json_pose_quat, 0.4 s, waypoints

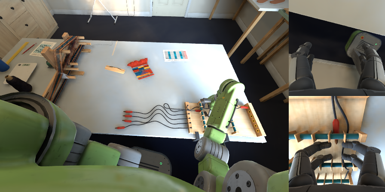R 489 -308 763, 0 0 -100, 98 20 0, 23, tips 18 -20 131, 18 19 131, -18 20 131, -18 -20 131. L 95 498 821, 0 0 -100, 37 -93 0, 126, tips 18 74 147, 18 -74 147, -18 -74 147, -18 74 147. Base. Camera 97 16 1466, 50 12 -86, 23 -97 0
{"right": {"position": [0.489, -0.308, 0.763], "rotation": [0.000, 0.632, 0.775, -0.001], "gripper": 0.023, "thumb": [0.018, -0.020, 0.131], "index": [0.018, 0.019, 0.131], "middle": [-0.018, 0.020, 0.131], "ring": [-0.018, -0.020, 0.131]}, "left": {"position": [0.095, 0.498, 0.821], "rotation": [0.001, 0.982, 0.189, -0.001], "gripper": 0.126, "thumb": [0.018, 0.074, 0.147], "index": [0.018, -0.074, 0.147], "middle": [-0.018, -0.074, 0.147], "ring": [-0.018, 0.074, 0.147]}, "base": [0.000, 0.000, 0.000]}

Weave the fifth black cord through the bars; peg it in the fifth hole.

{"right": {"position": [0.489, -0.306, 0.748], "rotation": [0.000, 0.631, 0.776, -0.001], "thumb": [0.018, -0.019, 0.131]}}
